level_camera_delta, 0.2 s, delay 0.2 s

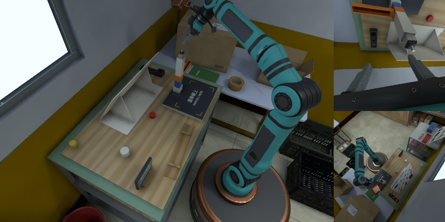R 118 594 984, -52 85 5, -10 0 -100, 82. Base. Camera 959, 3 78 63, 100 -4 0

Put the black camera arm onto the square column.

R472553582499460501500 B500500500
